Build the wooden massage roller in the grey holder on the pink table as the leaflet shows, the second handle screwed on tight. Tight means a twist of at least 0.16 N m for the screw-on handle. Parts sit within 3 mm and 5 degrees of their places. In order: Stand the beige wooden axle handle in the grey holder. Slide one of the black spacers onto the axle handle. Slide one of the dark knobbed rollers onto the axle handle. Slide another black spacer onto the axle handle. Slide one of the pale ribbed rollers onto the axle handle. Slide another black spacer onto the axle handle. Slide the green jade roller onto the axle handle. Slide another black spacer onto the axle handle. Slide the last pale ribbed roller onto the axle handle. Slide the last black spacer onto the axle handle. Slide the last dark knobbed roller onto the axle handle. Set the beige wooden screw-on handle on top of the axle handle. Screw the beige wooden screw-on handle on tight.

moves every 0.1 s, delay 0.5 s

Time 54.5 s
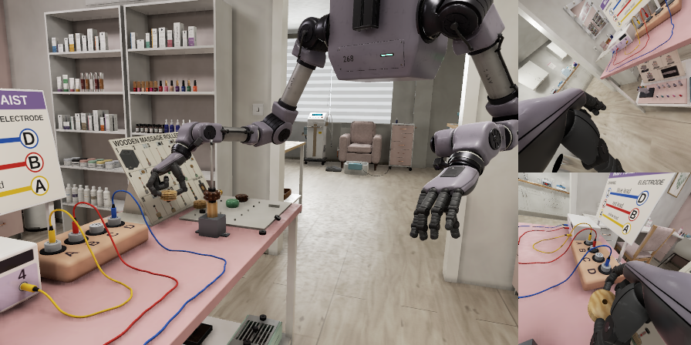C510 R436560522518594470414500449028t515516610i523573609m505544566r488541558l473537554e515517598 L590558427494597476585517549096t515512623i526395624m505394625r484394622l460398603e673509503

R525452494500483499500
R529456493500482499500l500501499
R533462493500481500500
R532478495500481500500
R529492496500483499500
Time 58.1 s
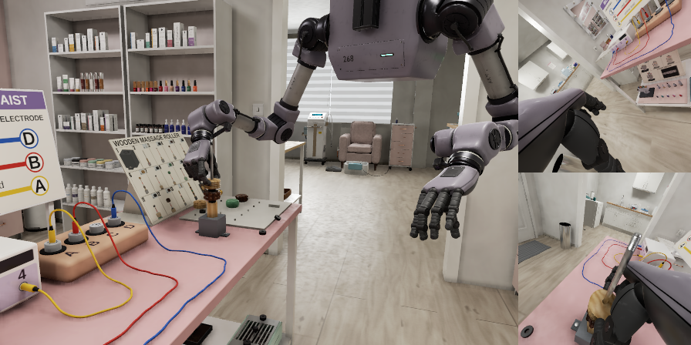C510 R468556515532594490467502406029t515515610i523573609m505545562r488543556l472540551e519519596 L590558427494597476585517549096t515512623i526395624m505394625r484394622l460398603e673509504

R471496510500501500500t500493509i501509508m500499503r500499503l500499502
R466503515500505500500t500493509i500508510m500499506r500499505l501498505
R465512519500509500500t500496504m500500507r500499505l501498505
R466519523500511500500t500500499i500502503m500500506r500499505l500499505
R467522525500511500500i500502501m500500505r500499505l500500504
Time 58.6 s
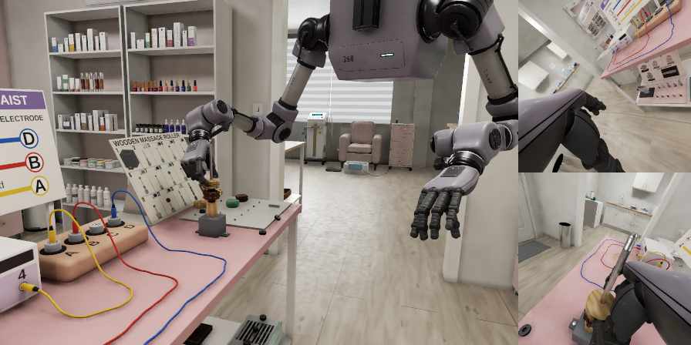C510 R463554517532594490467502406032t515513613i523575609m505545562r488543556l472540551e515517597 L590558427494597476585517549096t515512623i526395624m505394625r484394622l460398603e673509504

R473519522500510500500m500499504
R480515516500508500500
R491508508500504501500m500500501
hold
R500500500
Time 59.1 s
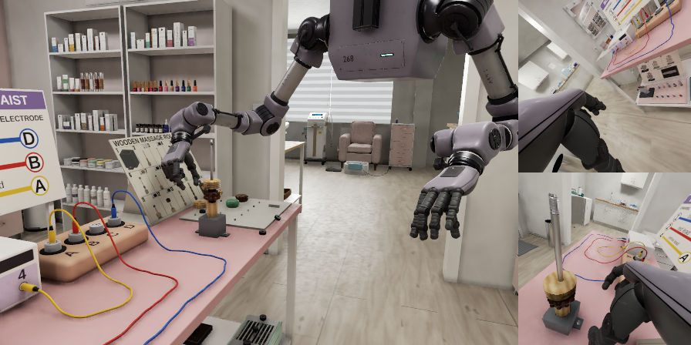C510 R444561528531594485453502412042t515508620i524585620m505544572r489541564l473538558e506511601 L590558427494597476585517549096t515512623i526395624m505394625r484394622l460398603e673509504

hold
B499500500
B492502499
B479506498
B465510497
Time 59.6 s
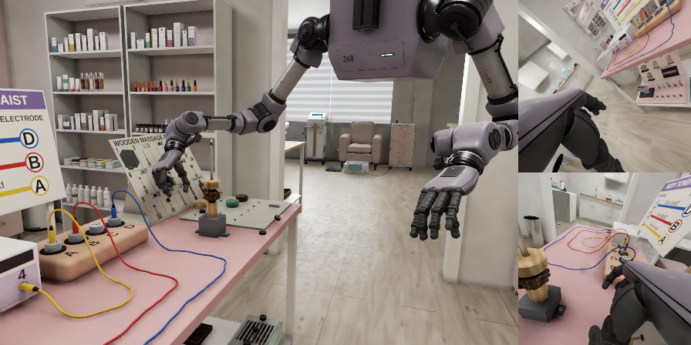C510 R438565532530594483447502415042t515508619i524585620m505543574r489540566l473538559e505510602 L590558427494597476585517549096t515512623i526395624m505394625r484394622l460398603e673509504

B453513496
B447515495
B444515495
B449514496
B457512497
B469509497
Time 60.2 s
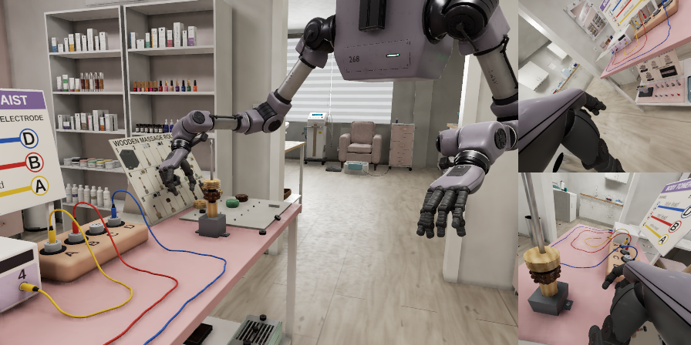C510 R448565538530594483446502416042t515508619i524585620m505543574r489540566l473538559e518510609 L599558432494597476586517549096t515512623i526395624m505394625r484394622l460398603e686509509

B483504498
hold
hold
hold
hold
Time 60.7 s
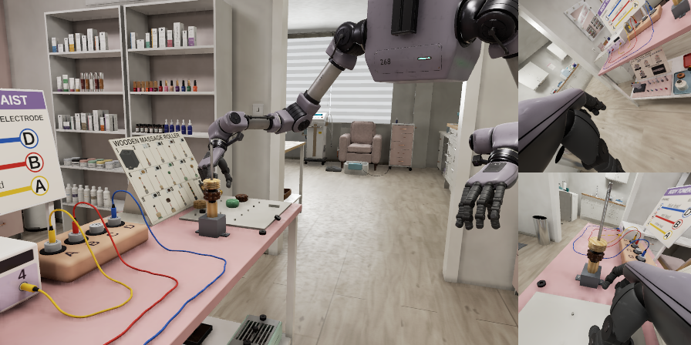C510 R475566552530594482445502417042t515508619i524585620m505543574r489540566l473538559e544510622 L623558444494597476586517547096t515512623i526395624m505394625r484394622l460398603e709509519

hold
hold
hold
R507504491500502500500t500503496i500497496
R514508481500503500500t501504500i500496500
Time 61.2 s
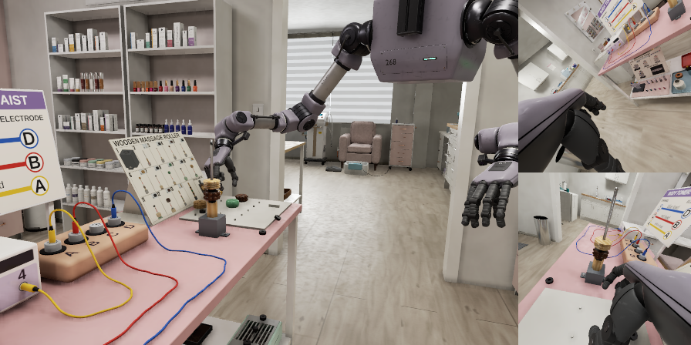C510 R476565554529594482445502417042t515508619i524585620m505543574r489540566l473538559e544510622 L624558445494597476586517547096t515512623i526395624m505394625r484394622l460398603e710509520

R521513472500505499500t500500499i500499499
R525515466500506499500t500501500i500499500
R529515462500508500500t500504499i500495498m500500499r500500499l500500499
R530515463500509500500t500500499i500501500m500500501r500500501l500500501
R531515463500509500500t500503500i500498500m500500499r500500499l500500499
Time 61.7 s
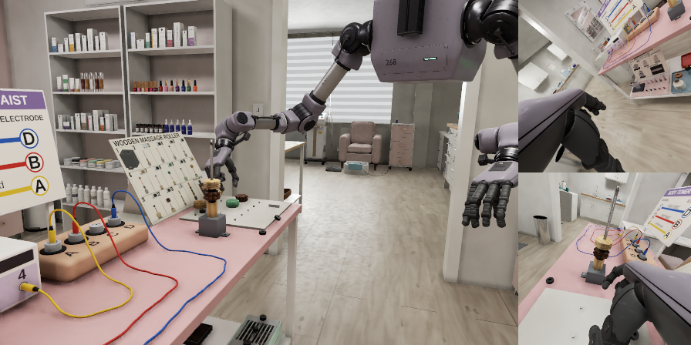C510 R478566551529594482443502418039t515510617i524583618m505543574r489540566l473538559e548513620 L625558445494597476586517547096t515512623i526395624m505394625r484394622l460398603e710509520

R530515462500510500500t500498498i500503499m500500501r500500501l500500501
R528514464501511500500t500501500i500499499m500500499r500499500l500499500
R525514470502511500500t500498499i500502499m500500501r500500501l500500501
R516516480501508500500
R507517491501504500500
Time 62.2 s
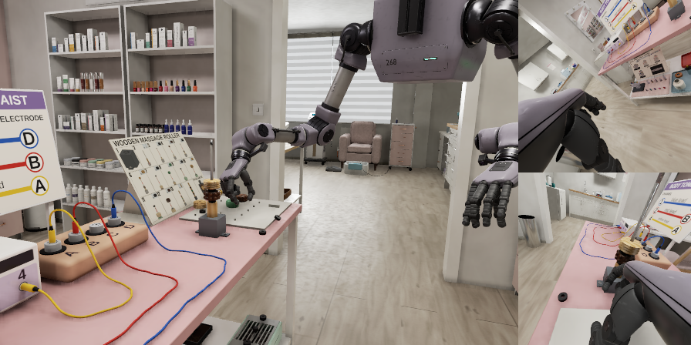C510 R493574532528593478432502427035t515512617i524581618m505543574r489540566l473538559e566525602 L625558445494597476586517547096t515512623i526395624m505394625r484394622l460398603e710509520

R501511498
R500503500500501501500
hold
hold
R500507500t500501498i500498498
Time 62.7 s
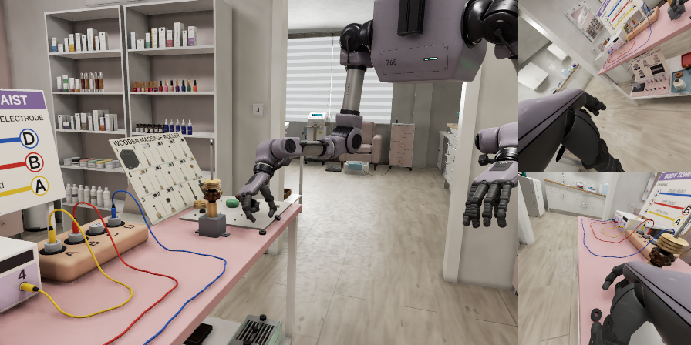C510 R505583516524594475421504439037t515511616i524582616m505543575r489540566l473538560e581528586 L625558445494597476586517547096t515512623i526395624m505394625r484394622l460398603e710509520

R499514500t500504493i500495493
R500516500t500504494
R500514500t500505496i500496497
R500511500t500505498i500495499
R500508500i500495500
